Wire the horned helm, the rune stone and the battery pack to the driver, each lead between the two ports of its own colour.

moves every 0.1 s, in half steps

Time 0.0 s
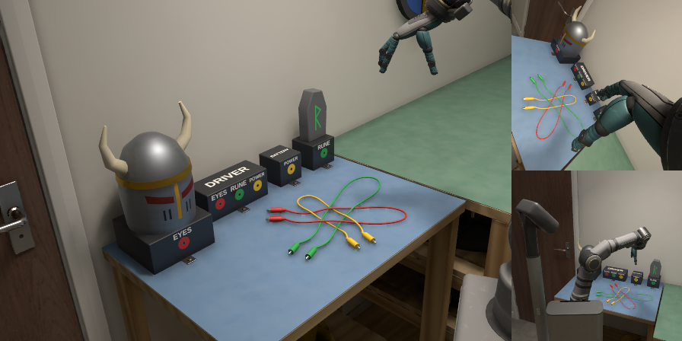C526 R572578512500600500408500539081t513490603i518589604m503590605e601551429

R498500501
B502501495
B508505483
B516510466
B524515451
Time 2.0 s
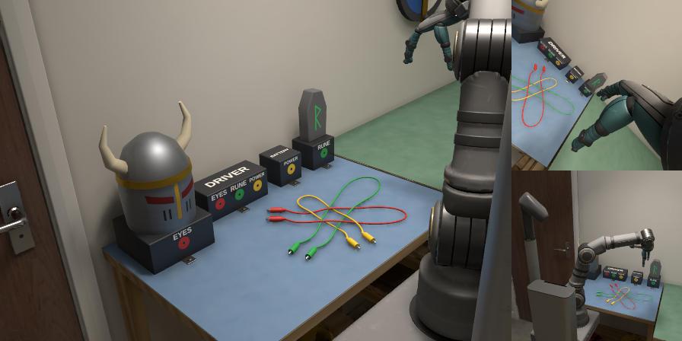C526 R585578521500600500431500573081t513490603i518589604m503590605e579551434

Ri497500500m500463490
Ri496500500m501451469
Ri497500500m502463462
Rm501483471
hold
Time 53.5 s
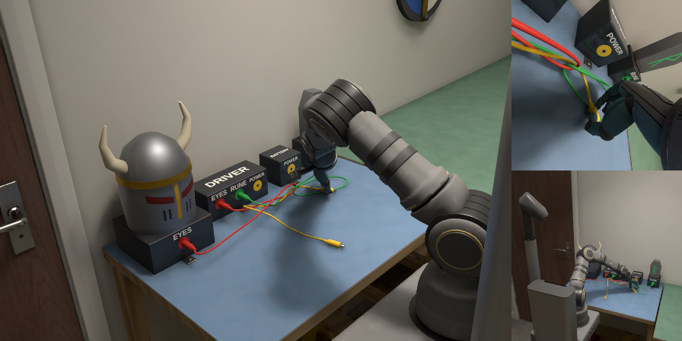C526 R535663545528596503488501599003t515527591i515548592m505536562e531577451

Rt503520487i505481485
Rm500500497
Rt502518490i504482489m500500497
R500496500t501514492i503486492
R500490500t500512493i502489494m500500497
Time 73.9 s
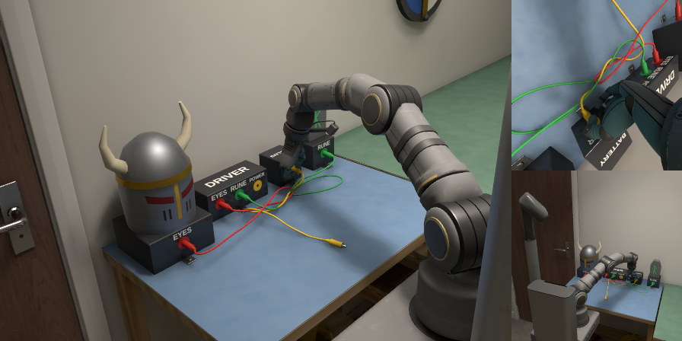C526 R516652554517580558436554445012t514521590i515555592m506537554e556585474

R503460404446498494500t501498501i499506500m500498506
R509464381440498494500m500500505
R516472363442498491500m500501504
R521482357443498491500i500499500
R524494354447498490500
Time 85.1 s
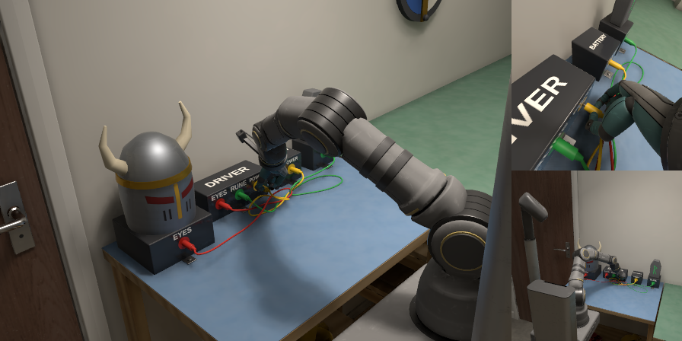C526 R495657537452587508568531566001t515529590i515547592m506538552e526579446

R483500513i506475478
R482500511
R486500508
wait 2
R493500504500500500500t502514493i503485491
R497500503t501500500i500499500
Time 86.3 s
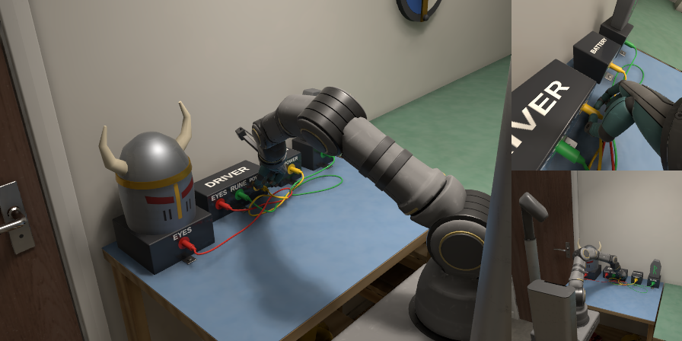C526 R495656538452587509568531567005t514526590i515550592m506538552e527578446

R549432482t500495501m500498506
R562428470t500498501i499505500m500499507e534440459
R568432461m500500505
R572438453m499500504
R572444451
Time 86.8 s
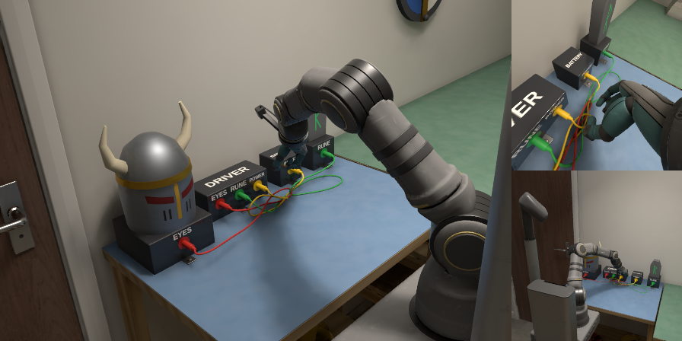C526 R507641533451587509568531567013t514521591i514557592m506537560e535564437

R568452452
R560460454
R548470464
R536480473
R521490486
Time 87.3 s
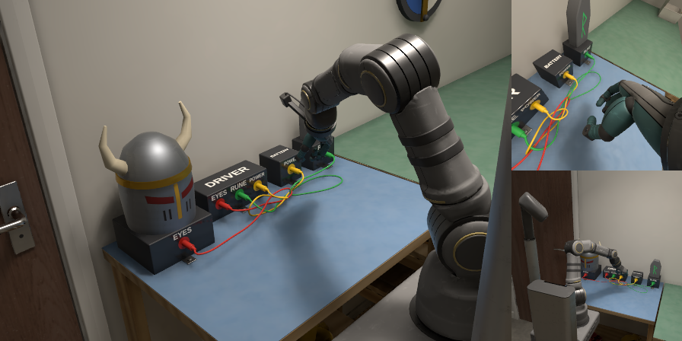C526 R521631522451587509568531567013t514522591i514557592m505536562e548555428

hold
hold
hold
hold
hold
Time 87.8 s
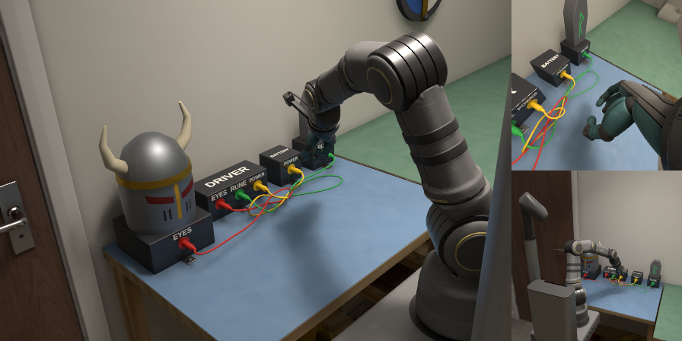C526 R522631521452587509568531567013t514522591i514557592m505536562e549554427

hold
hold
hold
hold
hold
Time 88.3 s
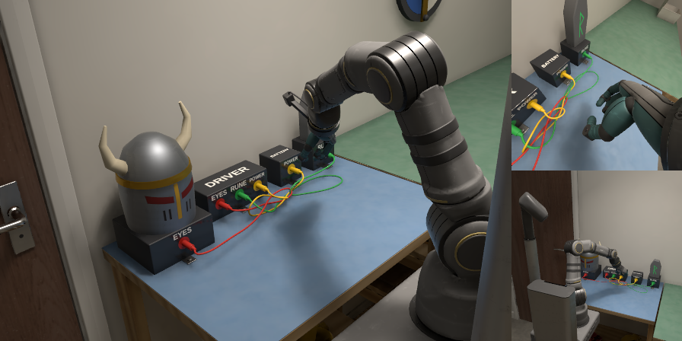C526 R522631521452587509568531567013t514522591i514557592m505536562e549554427

done
